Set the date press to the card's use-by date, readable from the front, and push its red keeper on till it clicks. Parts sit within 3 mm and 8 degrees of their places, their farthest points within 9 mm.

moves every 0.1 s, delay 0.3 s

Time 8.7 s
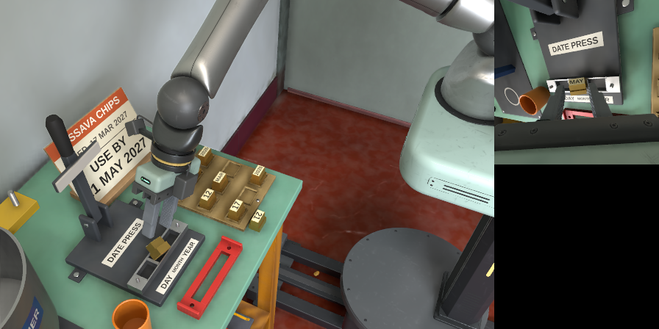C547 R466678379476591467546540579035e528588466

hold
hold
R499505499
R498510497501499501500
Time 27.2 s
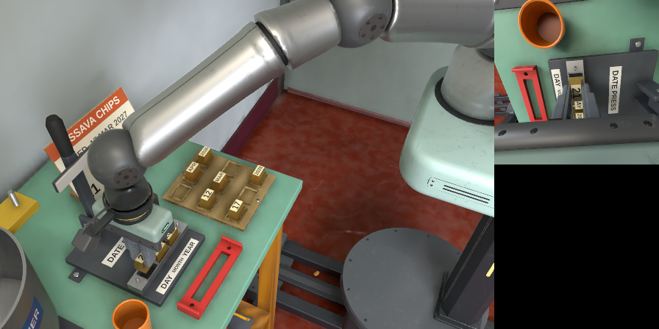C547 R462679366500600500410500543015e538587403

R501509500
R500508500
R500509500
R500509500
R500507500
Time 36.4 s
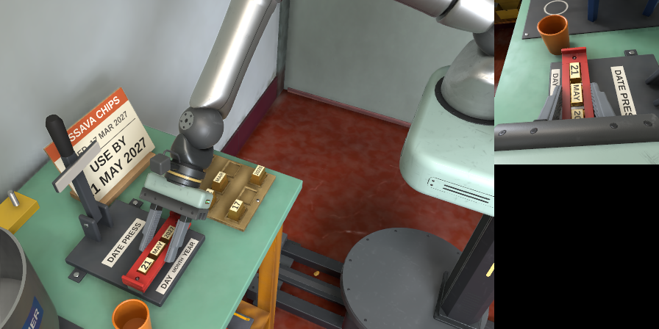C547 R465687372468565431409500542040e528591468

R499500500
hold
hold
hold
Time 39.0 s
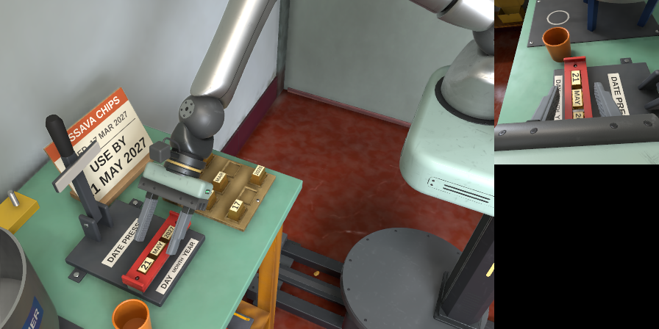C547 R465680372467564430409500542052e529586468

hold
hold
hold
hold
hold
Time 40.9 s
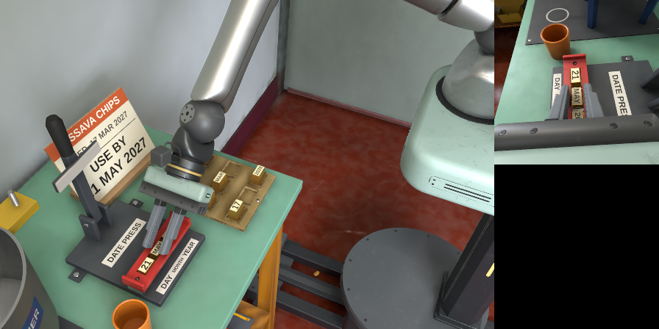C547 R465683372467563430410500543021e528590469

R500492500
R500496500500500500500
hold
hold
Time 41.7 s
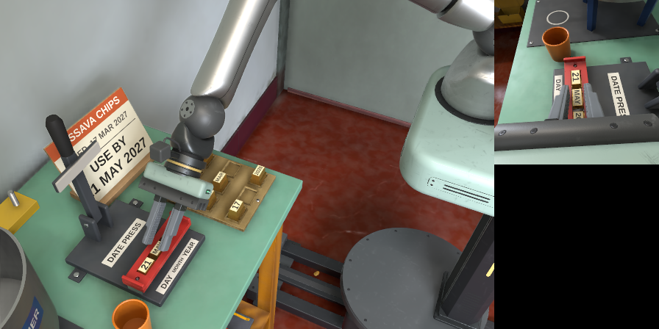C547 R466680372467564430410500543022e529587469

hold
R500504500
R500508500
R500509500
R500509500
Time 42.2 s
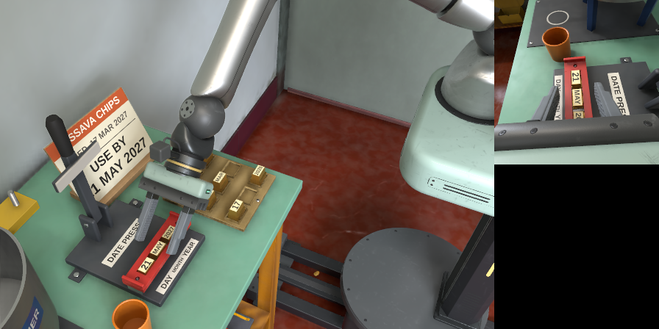C547 R466681372467564430410500543052e529587469

hold
R500502500
hold
hold
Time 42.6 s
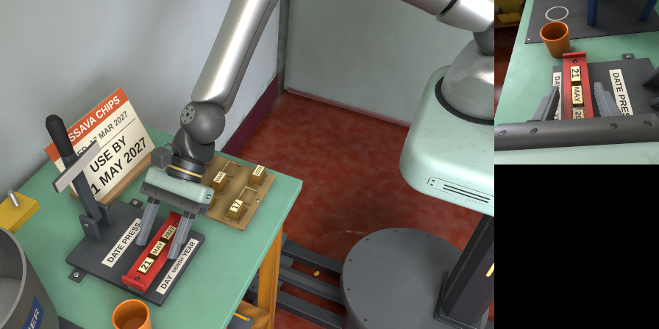C547 R466684372467564430410500543052e528591469

R500500500501500500460
R500500500501500500460
R500500500500500500460
hold
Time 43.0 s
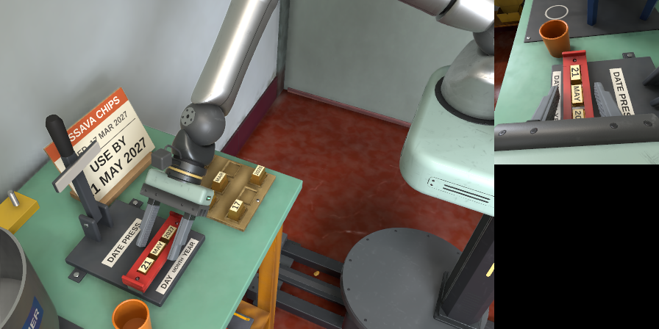C547 R466685372467564431410500543040e528590469

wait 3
R500498500
hold
R500497500
hold
hold
R500500499500500500522
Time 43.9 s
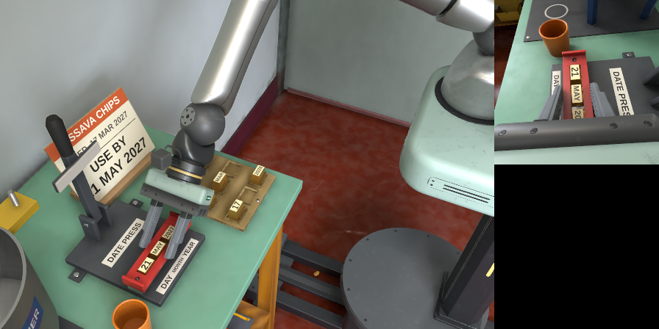C547 R466685372467564431410500543040e528590469

hold
hold
hold
R500496500
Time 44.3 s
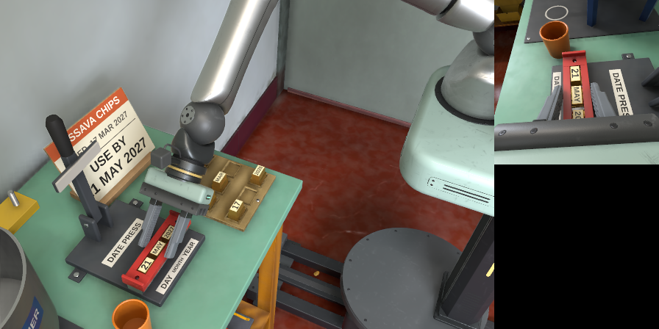C547 R466684372467564431410500543062e528590469

R500487500
R503476504
R507467512
R510461521
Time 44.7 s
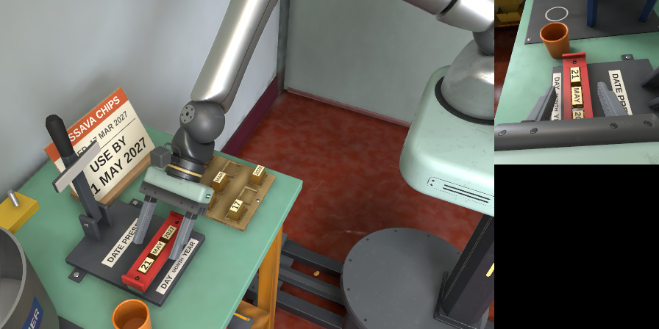C547 R465681372467564431410500543062e529587468

R513461528e526463517
R514468528
R512479525
R508489516
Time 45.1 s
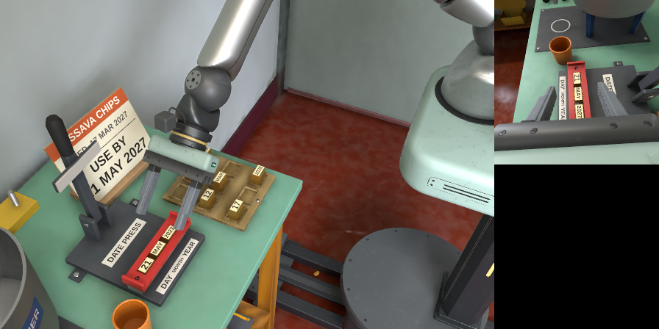C547 R470665381467564431410500543062e538571473

R503496507
R500499501
hold
hold
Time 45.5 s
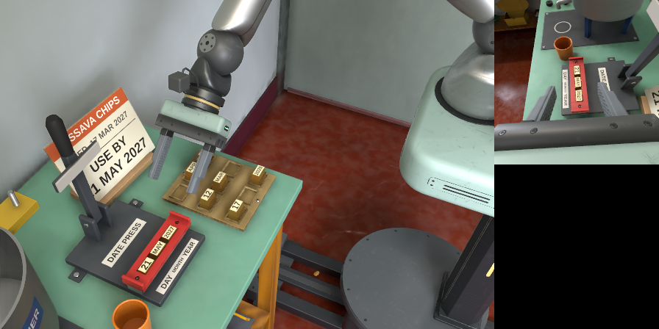C547 R473659388467564431410500543062e544565478

R496506492500499500492
R492513483
R488523475
R486531472
R487535474
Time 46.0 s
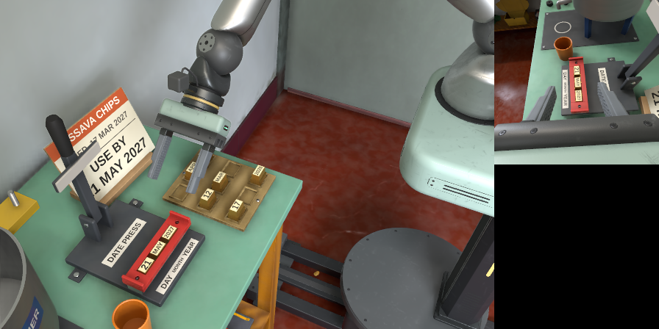C547 R472661386468564430409500542062e541568475

R490535480
R494530489
R497524495
R499515499
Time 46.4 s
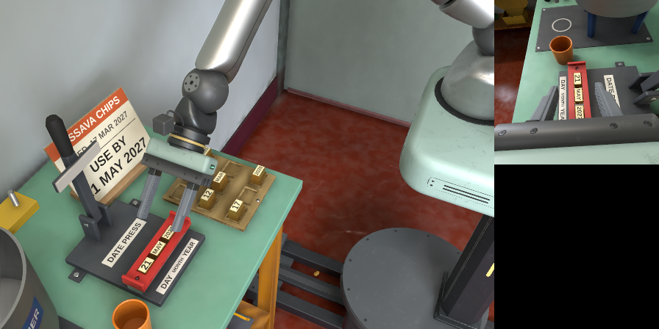C547 R467674374468564430409500542054e531582468

R500509500
R500504500
R500501500
hold
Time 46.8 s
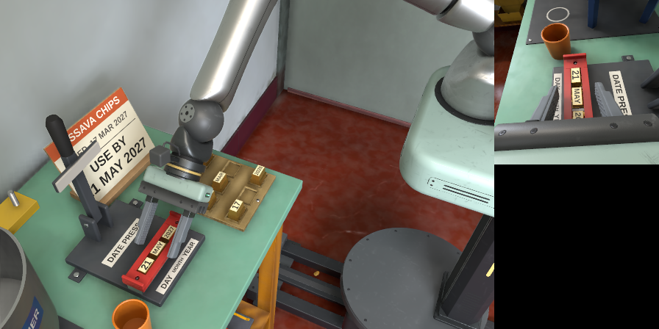C547 R465684372468564430409500542054e528590468

hold
R500500500500500500460
R500500500500500500460
R500500500500500500460
R500500500500500500490
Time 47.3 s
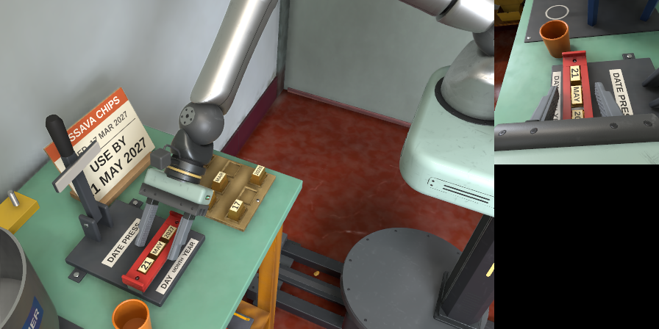C547 R465684372468564430409500542046e528590469

R500498500500500500490
R501496500500500500490
R501496500
R500498500500501500500
R500501499
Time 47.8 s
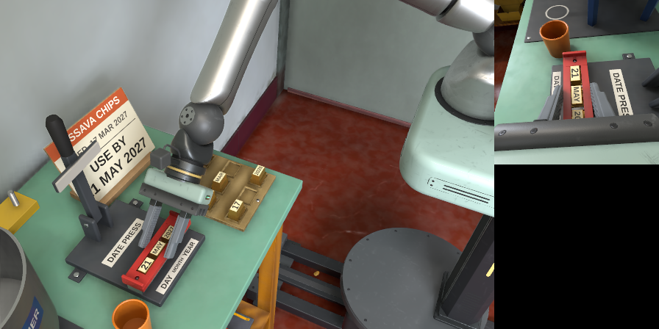C547 R465684372468564430409500542040e528589469

R500504500
R500506500
R500507500
R500508500501500499500
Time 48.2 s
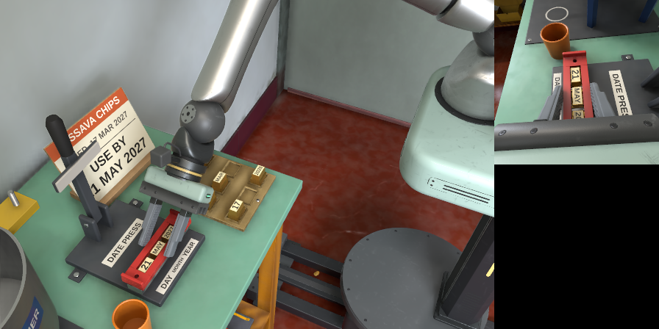C547 R466683372467564431410500543040e528590469

R500511500
R500512500502500499500
hold
R500510500
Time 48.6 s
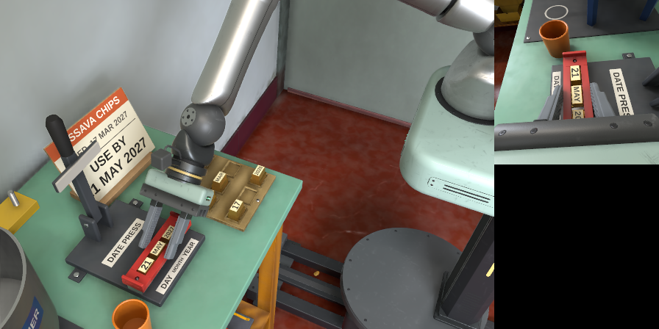C547 R465685372467564431410500543040e528591469

R500507500501500499500
R501503500
R501500500500500500500
R501499500
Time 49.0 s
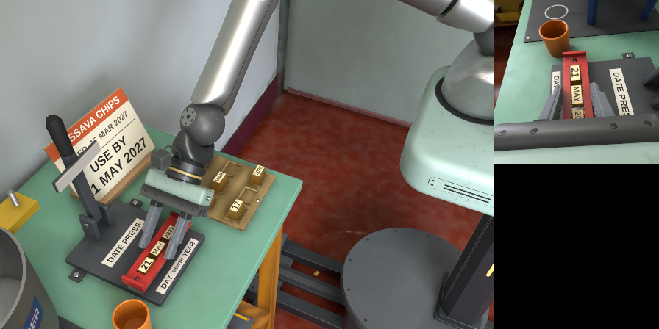C547 R465685372467564430410500543040e528591469

hold
hold
R500499500500500500520
hold
hold
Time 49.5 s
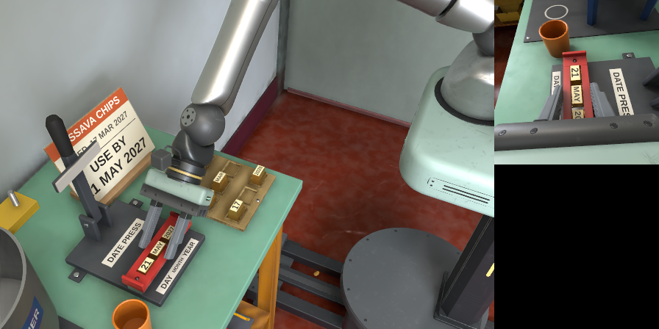C547 R465685372467564430410500543040e528591469

hold
hold
hold
R500491500
R501481501
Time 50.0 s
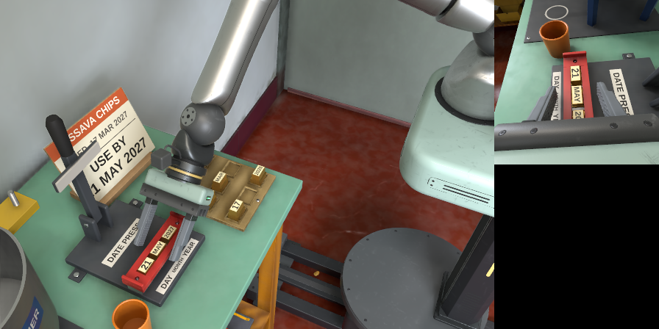C547 R466684372467564430410500543060e528590469

R504470507
R508463516
R512461525
R514464529
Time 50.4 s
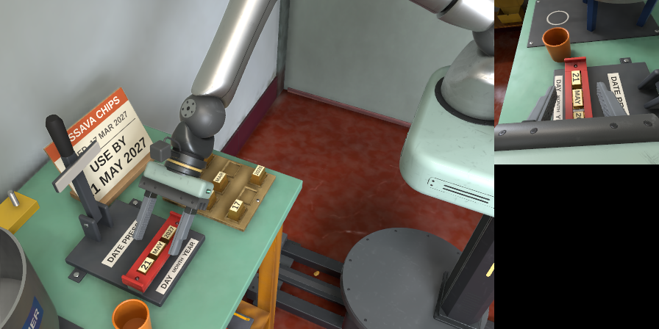C547 R466677373467564430410500543060e531583469

R513473527
R511484520
R506493511
hold
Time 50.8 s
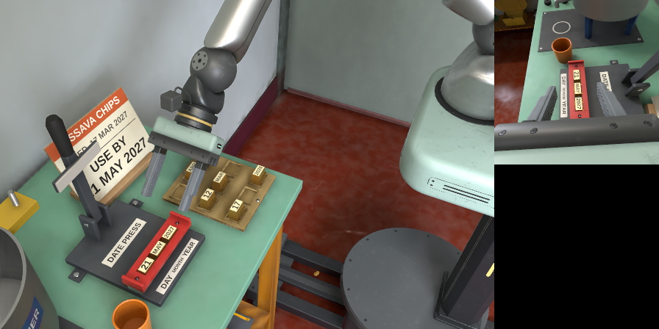C547 R472661385467564431410500543060e542567476

hold
hold
hold
hold
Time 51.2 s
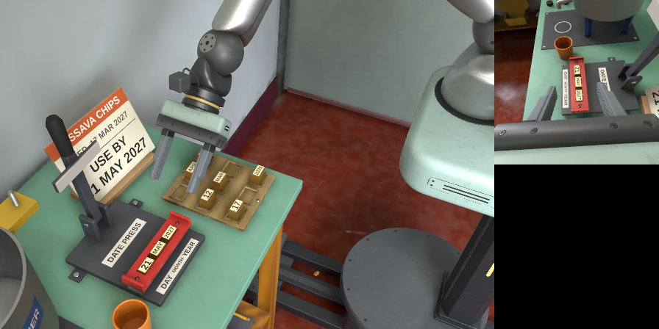C547 R473659388467564430410500543060e544565477

hold
hold
hold
hold
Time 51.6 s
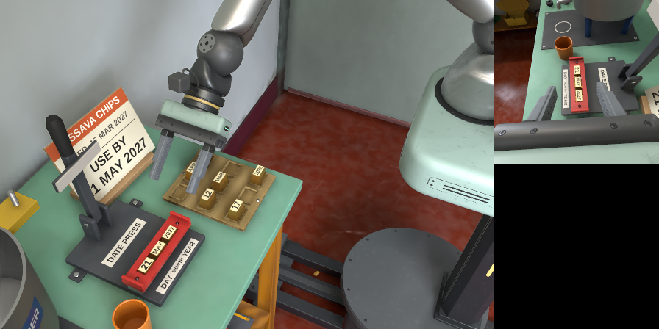C547 R473659388467564430410500543060e544565477

hold
hold
hold
hold
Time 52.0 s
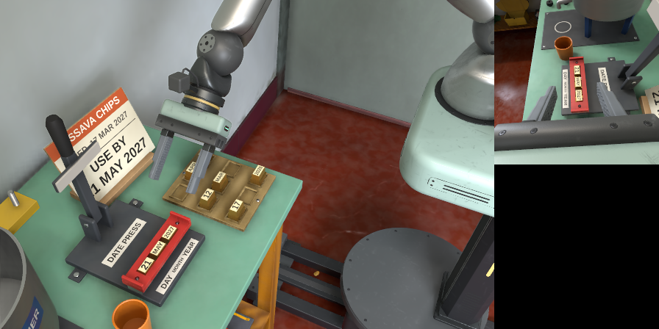C547 R473659388467564430410500543060e544565477

done
